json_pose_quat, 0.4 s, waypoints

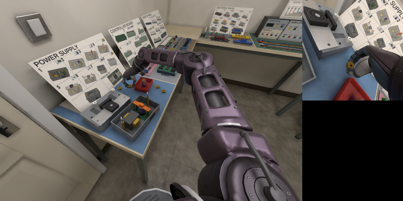R 628 -208 70, 0 0 -100, 58 81 0, 16, tips 13 25 104, 20 53 105, 6 54 105, -8 34 50, -18 33 45. Base. Head -31 46. Camera 121 -44 483, 60 -36 -72, -51 -86 0
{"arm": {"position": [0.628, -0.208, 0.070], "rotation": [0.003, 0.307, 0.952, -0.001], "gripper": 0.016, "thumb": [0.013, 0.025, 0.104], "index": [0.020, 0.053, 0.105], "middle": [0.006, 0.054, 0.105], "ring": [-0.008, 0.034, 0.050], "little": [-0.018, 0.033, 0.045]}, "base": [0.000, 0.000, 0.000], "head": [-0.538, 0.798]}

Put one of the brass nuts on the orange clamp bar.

{"arm": {"position": [0.545, -0.189, 0.094], "rotation": [-0.001, -0.040, 0.999, 0.001], "gripper": 0.001, "thumb": [0.014, 0.041, 0.099], "index": [0.019, 0.045, 0.102], "middle": [0.005, 0.045, 0.102], "ring": [-0.009, 0.035, 0.048], "little": [-0.018, 0.034, 0.043]}}
